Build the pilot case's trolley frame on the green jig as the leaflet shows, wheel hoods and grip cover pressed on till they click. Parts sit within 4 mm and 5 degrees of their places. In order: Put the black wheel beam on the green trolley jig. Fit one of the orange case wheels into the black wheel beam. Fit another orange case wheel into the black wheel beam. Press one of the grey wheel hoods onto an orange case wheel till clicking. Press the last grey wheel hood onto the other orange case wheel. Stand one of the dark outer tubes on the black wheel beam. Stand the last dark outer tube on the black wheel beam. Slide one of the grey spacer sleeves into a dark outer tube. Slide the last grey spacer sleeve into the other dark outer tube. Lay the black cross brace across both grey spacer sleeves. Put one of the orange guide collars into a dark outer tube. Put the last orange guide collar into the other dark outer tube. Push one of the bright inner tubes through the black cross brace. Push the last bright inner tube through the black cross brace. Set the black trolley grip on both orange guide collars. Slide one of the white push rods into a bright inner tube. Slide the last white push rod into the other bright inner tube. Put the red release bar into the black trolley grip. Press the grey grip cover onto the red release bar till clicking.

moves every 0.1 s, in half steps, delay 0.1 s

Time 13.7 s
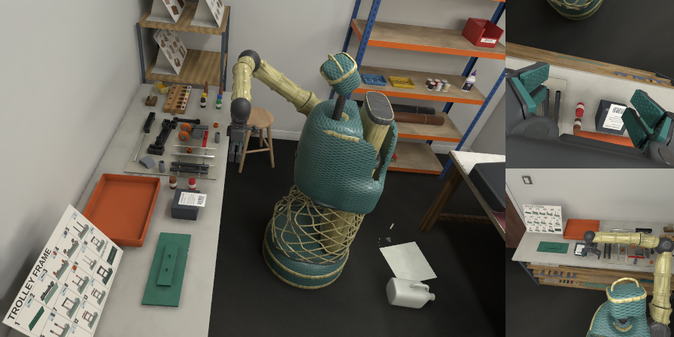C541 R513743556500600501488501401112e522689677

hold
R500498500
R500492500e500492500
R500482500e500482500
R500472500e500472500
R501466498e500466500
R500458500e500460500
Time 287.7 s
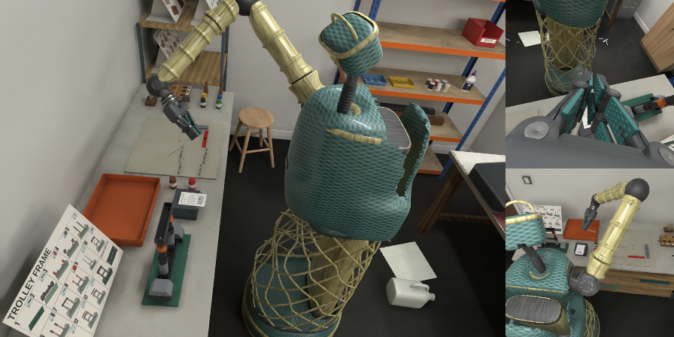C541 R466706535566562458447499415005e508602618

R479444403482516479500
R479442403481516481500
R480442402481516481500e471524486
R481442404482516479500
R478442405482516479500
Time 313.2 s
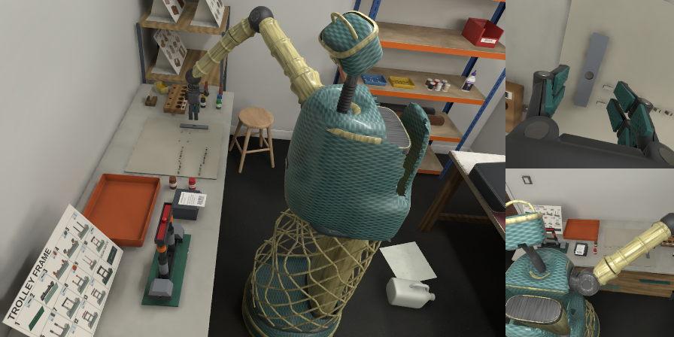C541 R450777685501600500500500400070e531633666

hold
R499520497501500503478
R499542497
R500560500
R500566500
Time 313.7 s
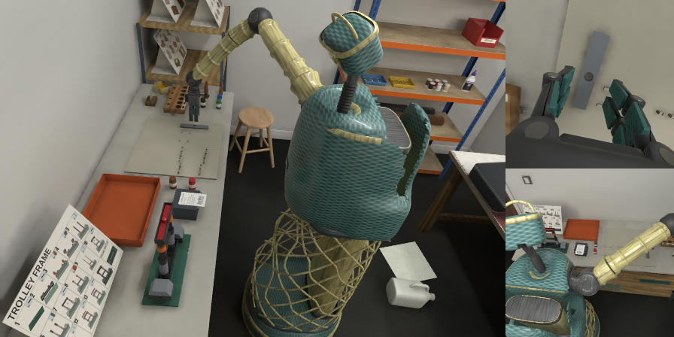C541 R449784684499600500500500400048e528638666

R502558501
R501540498
R501522498
R501512498
hold
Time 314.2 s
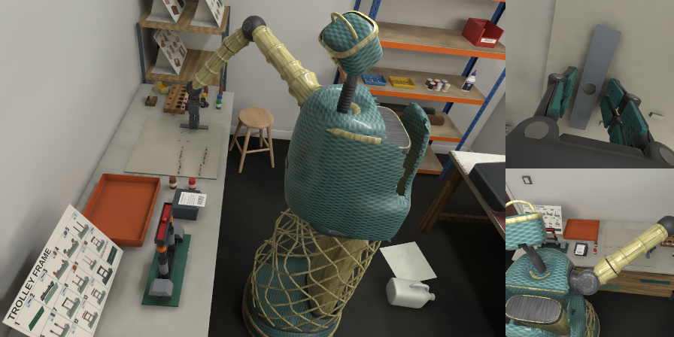C541 R449796685500600500500500400048e524645667

R501500498502500501500
R501498498502500501473
hold
hold
R500498500
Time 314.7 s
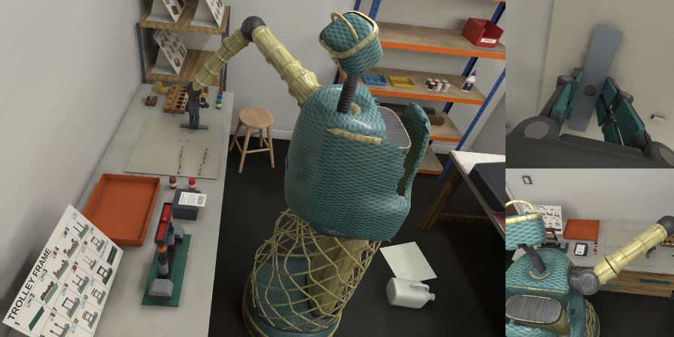C541 R449796685499600501500501400031e523645666

hold
hold
hold
R501476498
R499452497e524470503
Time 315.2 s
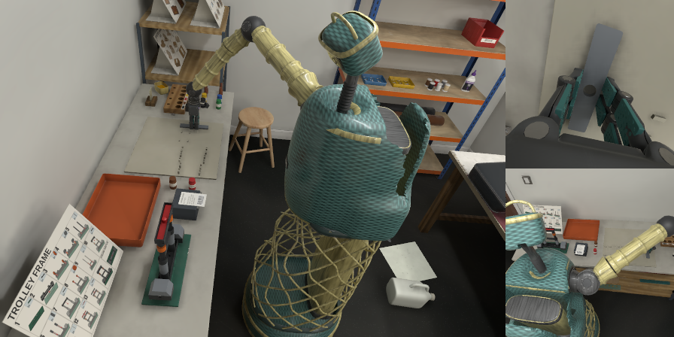C541 R449795685499600501500501400031e524644666

R499424490500498500500
R501408479500496500500
R499402454500492500500
R499412431499488497500
R500426415499484497500
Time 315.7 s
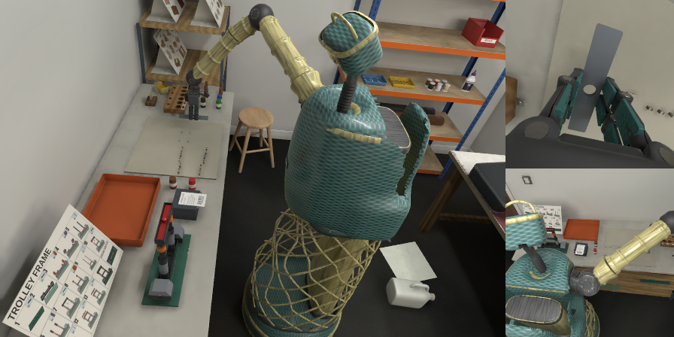C541 R449772676498600501505501400031e531626662

R499436405498482499500e508442469
R501446398500482500500e503448466
R500456396498480499500
R500462393498480499500
R499464390498480499500
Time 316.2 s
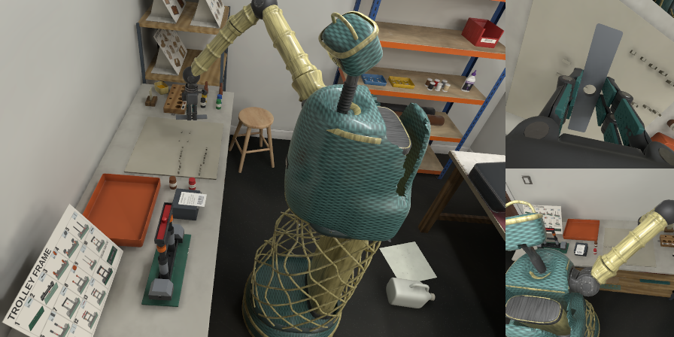C541 R450759650498600501523501403031e531612652

R502466390500480500500e485462457
R502466390500480500500e487466458
R501468391498480499500e488468456
R501468391498480499500e486470455
R501468391498480499500e486470455
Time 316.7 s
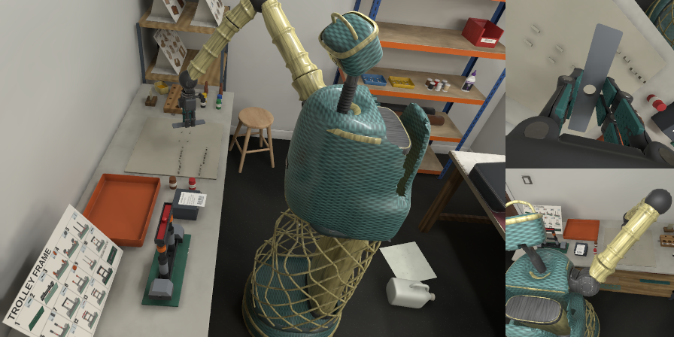C541 R450751623498600501539501408031e527603641

R501468391500480500500e486472455
R501468391500480500500e486476455
R501468391498480499500e486476455
R501468391497478501500e487478454
R500468393497478501500e487480454
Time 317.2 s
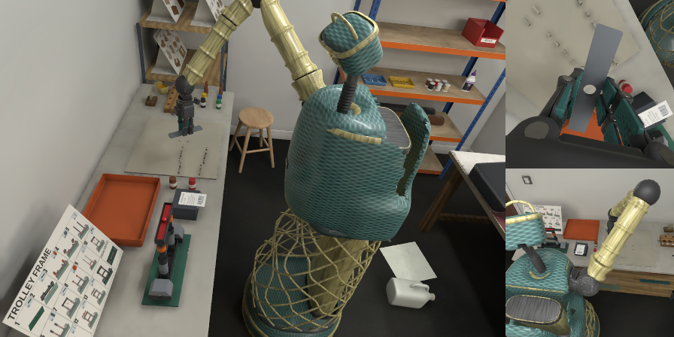C541 R450742590498600501558501418031e522594625

R500468393498480499500e486484455
R500468393498482499500e484486454
R500470393500480500500e485486453
R503468392500480500500
R503468392497480501500
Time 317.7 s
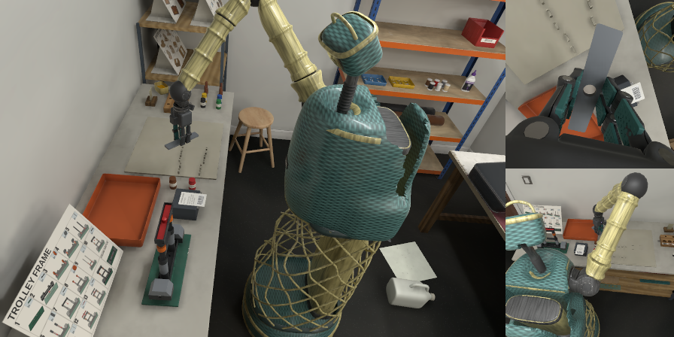C541 R450735564499600501571501429031e519590613

R501470391497480501500
R501470391498480499500e481494452
R501470391498480499500e480496454
R500470393499480502500e481498452
R502470394499480502500
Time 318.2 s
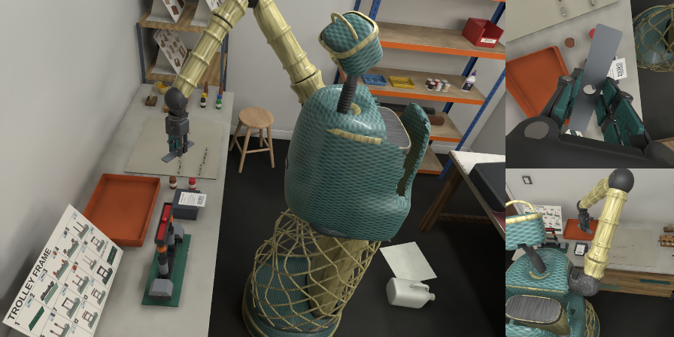C541 R451726534499600500583501444031e514587599

R503470392498480499500
R501470391498480499500
R500470393498480499500
R502470394500480500500e481506448
R502470394499480502500
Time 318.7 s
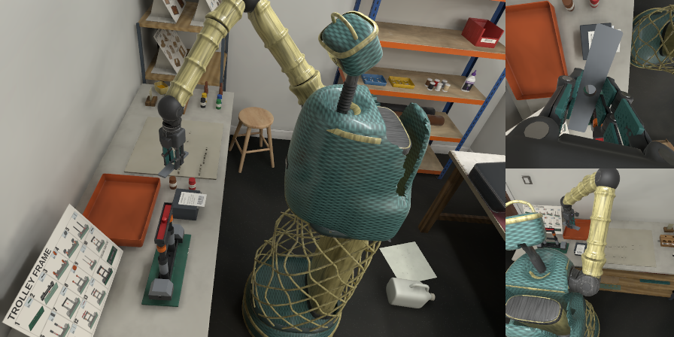C541 R452718502499600500593501462031e508587580

R501470391497480501500
R501470391498482499500
R501472391500482500500
R501476391499480502500e482518439
R502480390497480501500
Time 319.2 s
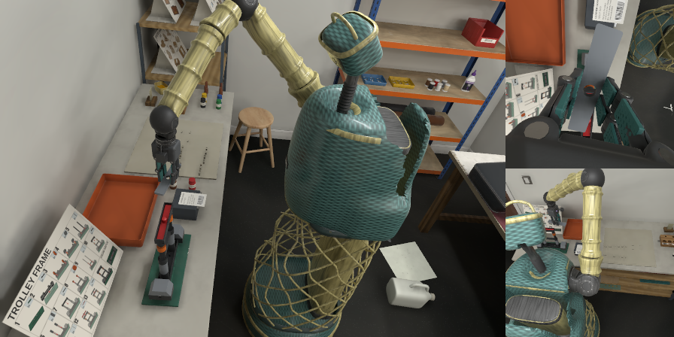C541 R452710472499600500598501480031e504590562

R501494391497480501500
R502510394500480500500
R502540411500484500500
R501562436499488502500e469544444
R501560469e475534469
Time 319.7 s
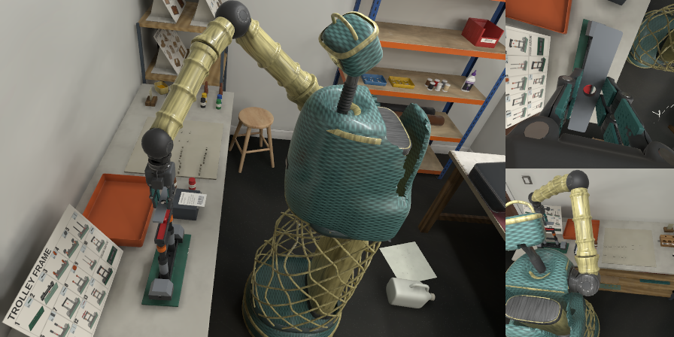C541 R453717447500600500600500496031e497599543

R500544493497498501500e485520486
R501522503
hold
hold
hold
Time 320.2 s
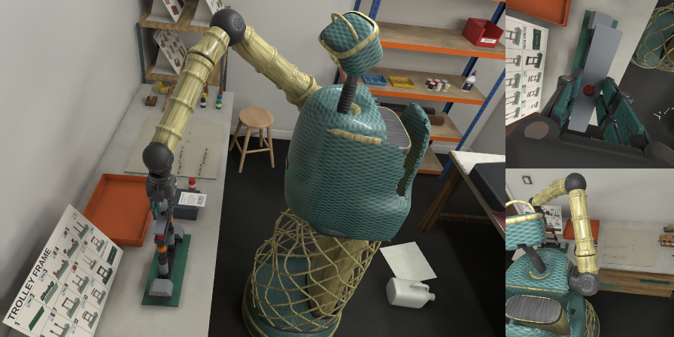C541 R453723446499600499600501497031e495602541

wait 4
R499500502
hold
hold
hold
R503506499502500501500
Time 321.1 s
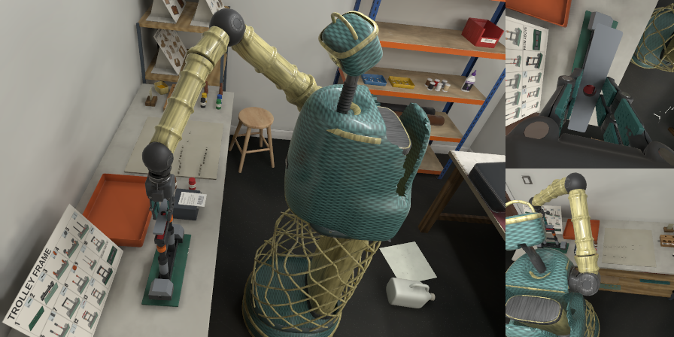C541 R452723446499600499600501497031e495602541

R503512502
R502512501503498499500
R500512500
R500512500
R500514500
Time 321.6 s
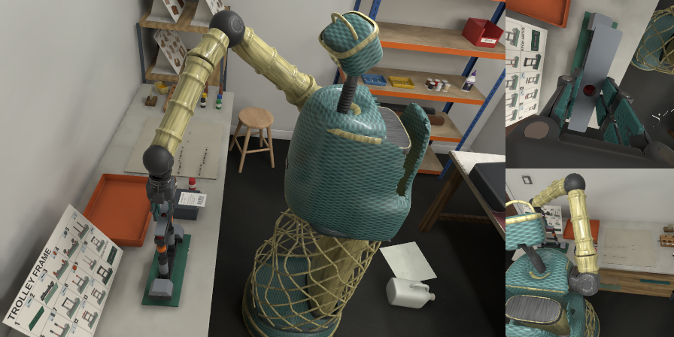C541 R453725446500600500600500498031e495603540

R502512501
R502512501
R500510500
R501510498
hold
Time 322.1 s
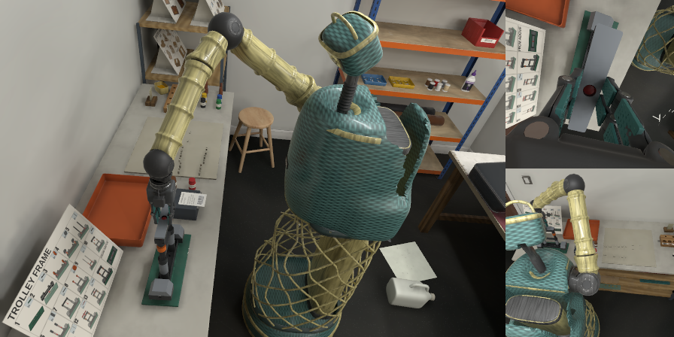C541 R453729446500600500600500498031e494605538

hold
hold
R500502500
R500506500
R500512500
R500516500
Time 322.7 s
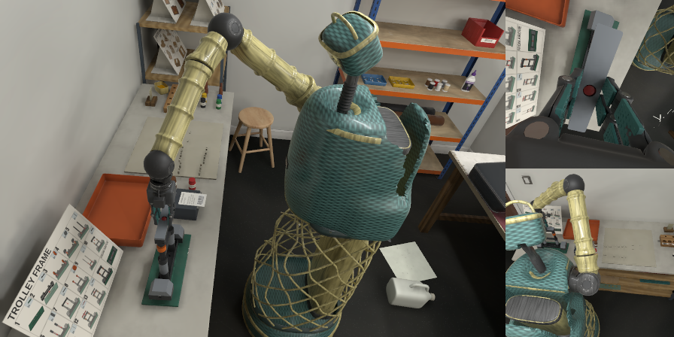C541 R453729446499600500600501498031e494604538

R500522500
R500526500
R500528500
R500528500
hold
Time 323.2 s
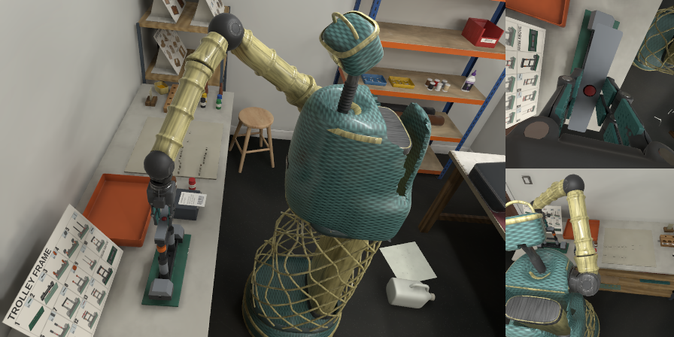C541 R453730446499600500600501498031e494605538

hold
R502518501
R502508501500500500518
R500506500
hold
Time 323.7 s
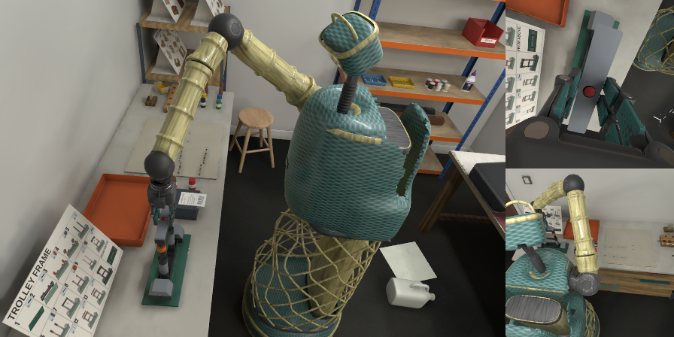C541 R453731446499600500600501498050e494605538

hold
R500494500500500500511
R500484500
R500468500500500500524
R503446499e510482518
